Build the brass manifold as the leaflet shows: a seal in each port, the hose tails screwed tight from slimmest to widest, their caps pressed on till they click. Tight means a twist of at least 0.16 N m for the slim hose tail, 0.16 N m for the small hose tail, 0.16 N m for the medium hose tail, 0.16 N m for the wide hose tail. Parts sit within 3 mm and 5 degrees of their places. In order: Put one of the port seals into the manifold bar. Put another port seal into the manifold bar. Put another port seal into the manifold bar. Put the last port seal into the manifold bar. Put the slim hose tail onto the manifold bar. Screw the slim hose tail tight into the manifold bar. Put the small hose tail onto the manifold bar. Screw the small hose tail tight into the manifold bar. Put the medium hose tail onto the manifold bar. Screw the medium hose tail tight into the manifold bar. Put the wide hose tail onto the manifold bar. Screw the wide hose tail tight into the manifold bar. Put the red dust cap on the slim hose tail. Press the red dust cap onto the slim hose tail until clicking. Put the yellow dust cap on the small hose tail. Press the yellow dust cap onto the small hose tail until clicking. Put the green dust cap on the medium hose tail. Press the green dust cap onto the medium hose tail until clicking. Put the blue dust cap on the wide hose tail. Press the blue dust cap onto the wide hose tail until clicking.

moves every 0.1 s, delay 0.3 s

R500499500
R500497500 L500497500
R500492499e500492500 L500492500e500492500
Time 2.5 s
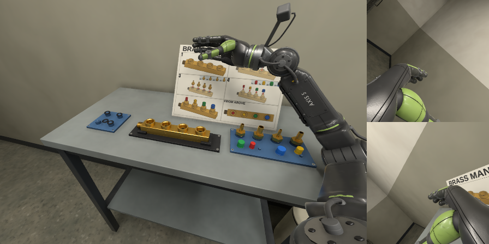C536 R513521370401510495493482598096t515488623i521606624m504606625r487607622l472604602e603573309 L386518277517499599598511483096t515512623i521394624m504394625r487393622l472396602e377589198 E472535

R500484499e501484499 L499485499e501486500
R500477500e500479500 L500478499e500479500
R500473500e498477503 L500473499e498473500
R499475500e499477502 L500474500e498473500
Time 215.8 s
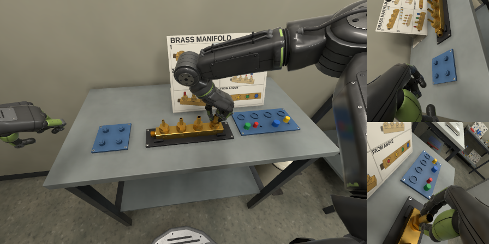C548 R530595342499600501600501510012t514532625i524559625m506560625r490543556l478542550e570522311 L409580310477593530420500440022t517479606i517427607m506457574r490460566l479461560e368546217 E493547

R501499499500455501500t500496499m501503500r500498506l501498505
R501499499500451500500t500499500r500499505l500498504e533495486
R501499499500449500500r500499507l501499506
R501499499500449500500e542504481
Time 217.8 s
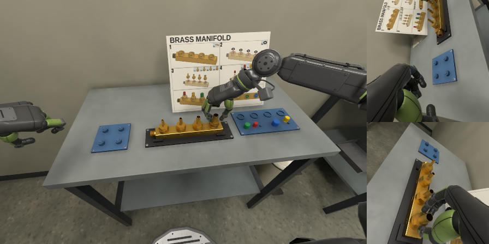C548 R530595343501600500400501495024t515527625i524566625m506565625r490540566l478539559e609547297 L409580310477593530420499440022t517479606i517427607m506457574r490460566l479461560e367546217 E493547

R500499499500449500500e459496525 Le499501500
R500499500501449500500e458493523
R501500499501449499500
R501498499501454499500e464491514
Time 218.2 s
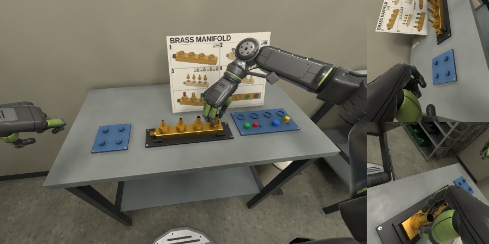C548 R530596342499600500431500427024t515527625i524566625m506565625r490540566l478539559e594549308 L409581310477593530420499440022t517479606i517427607m506457574r490460566l479461560e367546216 E493547

R501499500501462499500e471485509
R502498500501476499500e481484505
R502499499501490499500
R502500499500498499500
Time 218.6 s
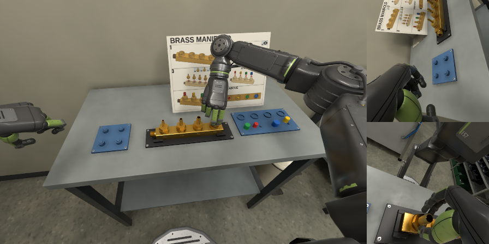C548 R530595342499600500491500400024t515527625i524566625m506565625r490540566l478539559e580545314 L409580310477593530420500440022t517479606i517427607m506457574r490460566l479461560e367546217 E493547

hold
R501499500t500504500i500497500m500499501
Rt500507500i500495500m500496501
Rt500507499i500495500m500495500
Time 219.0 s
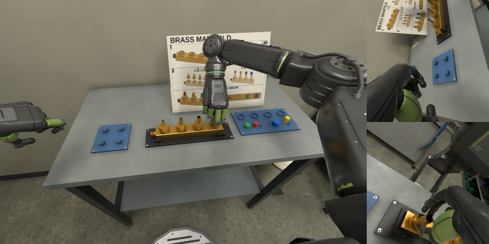C548 R530595342500600500500500400024t515527625i524566625m506565625r490540566l478539559e578543315 L409580310477593530420500440022t517479606i517427607m506457574r490460566l479461560e367546217 E493547

Rt500507500i500494500m500494500
Rt500501500i500494500m500494500
Ri500496500m500499500
Rt501508497i499498498m500498498
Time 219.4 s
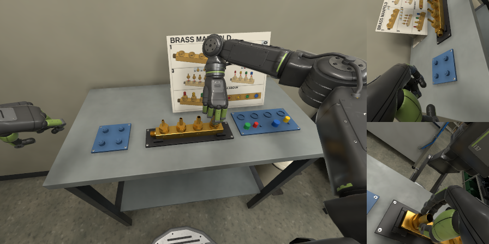C548 R530595342500600500500500400014t515532625i524561626m506561626r490540566l478539559e578543315 L409580310477593530420500440022t517479606i517427607m506457574r490460566l479461560e367546217 E493547

Rt502515495i499496498m500496497r500500497l500500498
Rt502519494i498494498m500493497l501500497
R501499499500508500500t502516495i499493498r500500497
R501499498500520500500m499493497r500500497l501501498
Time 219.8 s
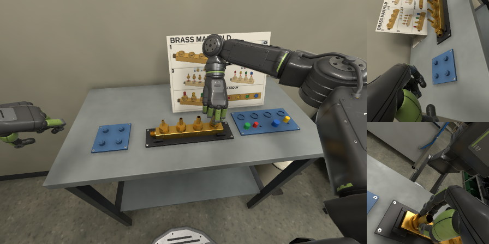C548 R530595342500600501500501400012t515533625i524559625m506560625r490540565l478539559e578543315 L409580310477593530420500440022t517479606i517427607m506457574r490460566l479461560e367546217 E493547

R501499498500533500500r500500497l501501498e522500492
R501499499500544500500l500500498
R501499499501550500500r500500497l500500498
R501499499501551501500l500500498e542498478
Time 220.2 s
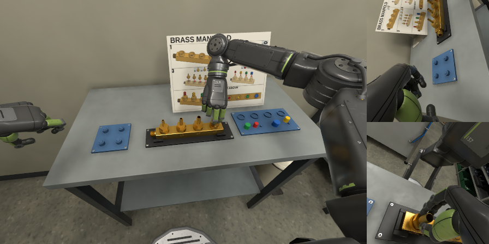C548 R530595342500600500473500404011t514534625i524559625m506560625r490540561l479540555e583543313 L409580310477593530420500440022t517479606i517427607m506457574r490460566l479461560e367546216 E493547

R501499499500551501500t502512497i498495498m500495498r500501497l500501498
R501499499500551501500t502513496m500494498l500501498
R501499500500550500500t503515495i498494497e534493472
R501499500500551500500t503512497i499495499m500495498r500501499l500501499
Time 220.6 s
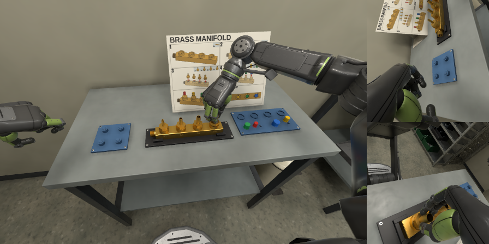C548 R530595342501600500414501449011t514534625i524559625m506560625r490540558l479540553e599543304 L409580310477593530420500440022t517479606i517427607m506457574r490460566l479461560e367546217 E493547

R500499500500548501500t503511497e521483476
R500499500501542501500i499494498m500494497r499501499
R500500500500539500500t502511497m500495498r499501499e507478486
R500500500500537501500
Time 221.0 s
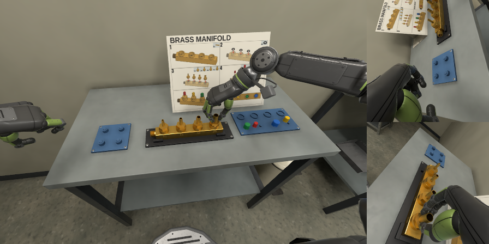C548 R530595343501600500402501519011t515534625i524559626m506560625r490542557l478542551e611538293 L409580310477593530420500440022t517479606i517427607m506457574r490460566l479461560e367546217 E493547

R501499500500535500500e501488495
R501499500500535500500t502512496r500501500e499502502
R501500500500538500500t502513496i499494498m500493497e497513508
R501500500500541500500t502512496m500494497e491512514
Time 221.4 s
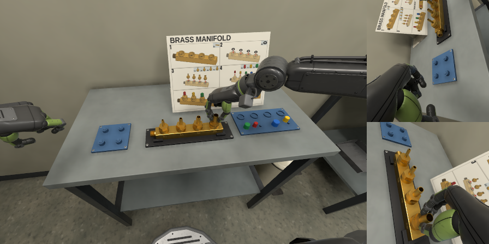C548 R530595343500600500426500567011t514534625i524559625m506560625r490542556l478542551e613531289 L409580310477593530420500440022t517479606i517427607m506457574r490460566l479461560e367546217 E493547

R501499501500545500500t502513496
R501499501500549500500t502514495i498493498m499493497
R501499500500551500500t502515495
R501499500500552499500e457486528
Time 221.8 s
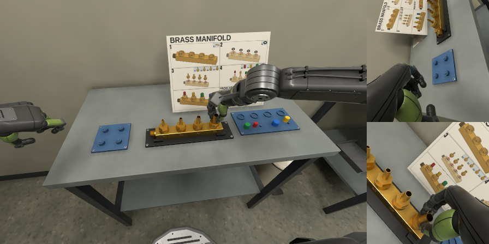C548 R530596342500600499476501597011t515534625i524559625m507560625r490543556l478542551e609534295 L409580310477593530420500440022t517479606i517427607m506457574r490460566l479461560e367546217 E493547

R502499501500552499500t503515495e453485525
R502499500500552499500
R502500500500552499500e457492517
R502500499499551500500e456479509
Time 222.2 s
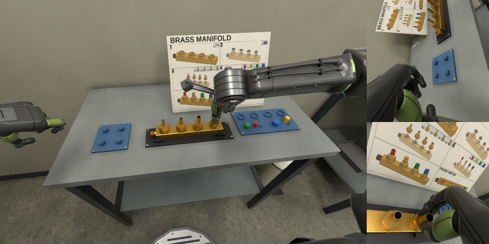C548 R530596342499600499549501587011t514533624i524558625m506560625r490543556l478542551e592529306 L409580310477593530420500440022t517479606i517427607m506457574r490460566l479461560e367546217 E493547

R503499499500547500500t503515496i499495498m500495498e461478504
R502499499500539500500t503516495i499494498m500494498e469485502
R502499499499527500500e479490501
R502499499499512500500
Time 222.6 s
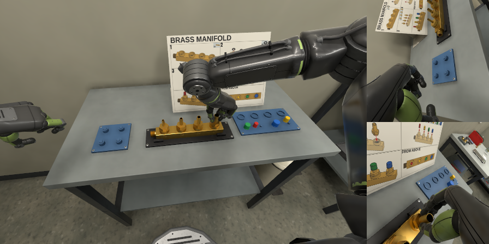C548 R530596342499600501595501532011t514533625i524558625m506559625r490543556l478542551e575523310 L409580310477593530420500440022t517479606i517427607m506457574r490460566l479461560e368547217 E493547

hold
hold
Rt503515495
R503499499500499500500t501507498i499497499m500497499
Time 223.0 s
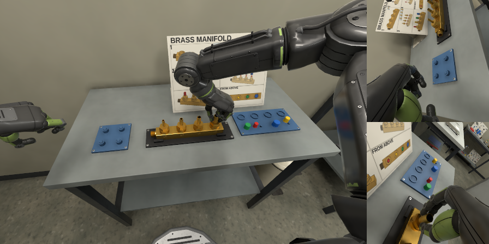C548 R530596342499600500600501508011t514533625i524558625m506559625r490543556l478542551e569521311 L410581310477593530420500440022t517479606i517427607m506457574r490460566l479461560e368546217 E493547

R503499499500496500500t500499500i500501500m500501500
R502499499500487501500t500498500i500503500m500503500
R502500499500476501500t500497500i500505500m500505500
R502500500500464501500t500490499i500512500m500511500r500499502l500499502e518493492
R501499500500455500500t501485499i500514500m500513500r500497504l501498503
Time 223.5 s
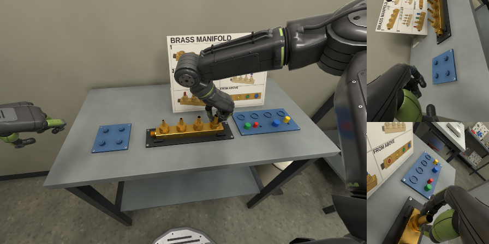C548 R530596342500600500599500516014t514530625i524559625m506560625r490543556l478542551e571520310 L410581310477593530420500440022t517479606i517427607m506457574r490460566l479461560e368546217 E493547

R501499499500452500500t501489499r500498506l501498505
R500500498500452500500t500496500r500500504l500499504e537499485
R500499499500451501500r500500503
R500499499500451501500r500500502l500500502e544507479
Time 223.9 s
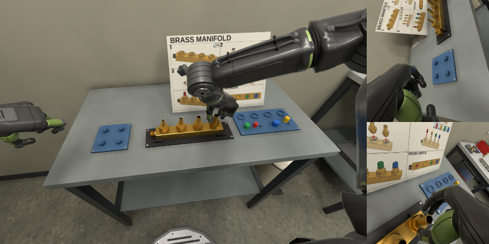C548 R531596343500600500571501570041t515517624i524573625m506574625r490540560l479540554e581518306 L409580310477593530420500440022t517479606i517427607m506457574r490460566l479461560e367546217 E493547

R501499499500451500500t500501500r500500502
R501499499500451500500r500500502l501500502
R501499499500454501500r500500502e535514477
R501499499500457501500
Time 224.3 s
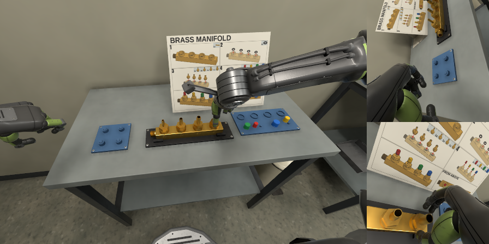C548 R530596343500600499506501600042t515518624i524575625m506575625r490541564l478539558e599521298 L409580310477593530420500440022t517479606i517427607m506457574r490460566l479461560e367546217 E493547

R501499500500460501500
R501499501500464501500
R501499501500467501500
R500502500500471501500e506519502
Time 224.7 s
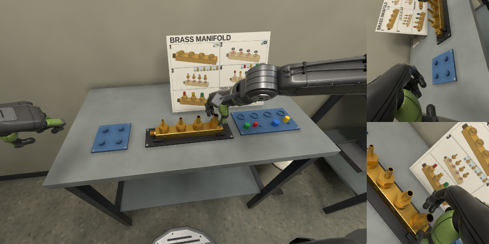C548 R530595342501600500444501583042t515518624i524575625m506575625r490541565l479540559e610526290 L409580310477593530420500440022t517479606i517427607m506457574r490460566l479461560e367546217 E493547

R501507499500477501500
R501509499500484500500
R501508499500490500500
R500504499500495500500
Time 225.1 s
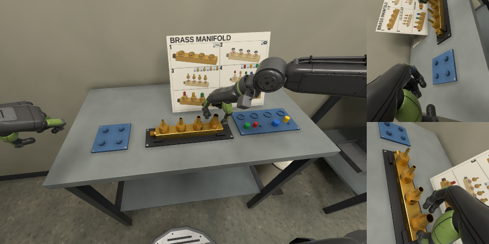C548 R530597343500600500415500553042t515518624i524575625m506575625r490541565l479540559e613533290 L409580310477593530420500440022t517479606i517427607m506457574r490460566l479461560e367546217 E493547

R501501499
hold
hold
Rt500503500i500497500m500496500
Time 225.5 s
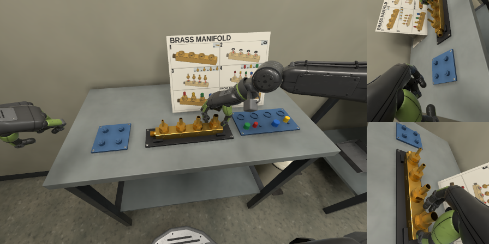C548 R530600343500600500410500544042t515518624i524575625m506575625r490541565l479540559e613535291 L409580310477593530420500440022t517479606i517427607m506457574r490460566l479461560e367546217 E493547

Rt500505500i500496500m500495500
Ri500496500m500495500
Rt500504500i500496500m500495500
Rt500504500i500496500m500495500
Ri500496500m500495500
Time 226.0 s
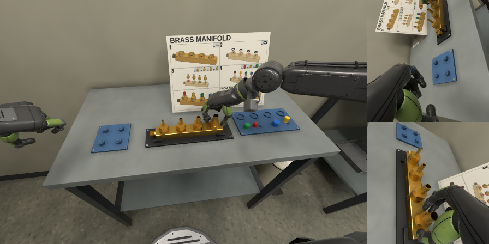C548 R530600343500600500410500544034t515522624i524571625m506570625r490541565l479540559e613535291 L409580310477593530420500440022t517479606i517427607m506457574r490460566l479461560e367546217 E493547

Rt500504500i500496500m500500499
Rt500501500i499499500m500498499
Rt501510498i499496499m500494498r500500499l500500499
Rt502518495i498492498m499489497r500500497l500500497
Rt502522493i499489497m499488496
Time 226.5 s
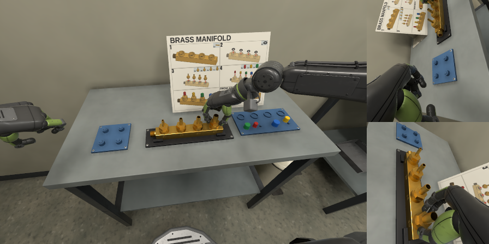C548 R530600343500600500410500544028t515525624i524568626m506568625r490541565l479540559e613535291 L409580310477593530420500440022t517479606i517427607m506457574r490460566l479461560e367546217 E493547

R501500499500509500500r500500497
R501500499500521500500i499488497m500487496r500500497l501501498
R501500499500528500500l501501498e499493498
R501500499500531500500r500500497l501501498e500504501
R501500499500534500500t502521493i498489497m499487495l500500498e499511505
